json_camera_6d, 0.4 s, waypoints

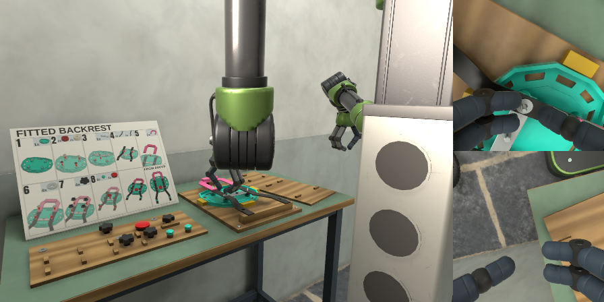R 429 -3 1041, 0 98 20, -90 9 -44, 23, tips 0 -20 129, 12 20 131, -12 20 131. L -9 128 917, -5 97 23, -83 -17 53, 14, tips 0 16 129, 12 -15 130, -12 -15 130. Base. Camera 355, 0 -98 -19
{"right": {"position": [0.429, -0.003, 1.041], "rotation": [0.444, 0.174, -0.879, -0.896, 0.089, -0.435], "gripper": 0.023, "thumb": [0.000, -0.020, 0.129], "index": [0.012, 0.020, 0.131], "middle": [-0.012, 0.020, 0.131]}, "left": {"position": [-0.009, 0.128, 0.917], "rotation": [-0.554, 0.159, -0.817, -0.831, -0.168, 0.531], "gripper": 0.014, "thumb": [0.000, 0.016, 0.129], "index": [0.012, -0.015, 0.130], "middle": [-0.012, -0.015, 0.130]}, "base": [0.000, 0.000, 0.000]}

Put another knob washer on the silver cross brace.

{"right": {"position": [0.428, -0.004, 1.040], "rotation": [0.444, 0.175, -0.879, -0.896, 0.090, -0.435], "gripper": 0.023, "thumb": [0.000, -0.020, 0.129], "index": [0.012, 0.019, 0.131], "middle": [-0.012, 0.019, 0.131]}, "left": {"position": [-0.130, 0.128, 0.835], "rotation": [-0.424, 0.176, -0.888, -0.904, -0.138, 0.404], "gripper": 0.015, "thumb": [0.000, 0.016, 0.129], "index": [0.012, -0.016, 0.131], "middle": [-0.012, -0.015, 0.130]}, "base": [0.000, 0.000, 0.000]}
